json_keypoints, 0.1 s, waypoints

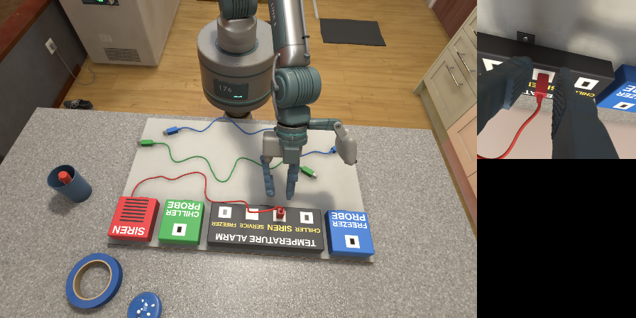R 684 254 997, 49 12 -86, -10 99 8, 27. Base. Camera 974 191 1574, -53 -10 -85, -20 98 1
{"arm": {"points": [624.5, 239.7, 1100.0, 686.1, 230.8, 994.8, 681.2, 277.4, 998.4]}, "base": [0.0, 0.0, 0.000]}

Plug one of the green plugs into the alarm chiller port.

{"arm": {"points": [616.3, 231.4, 1111.3, 661.0, 231.8, 997.6, 666.7, 276.8, 1009.6]}, "base": [0.0, -0.1, 0.000]}
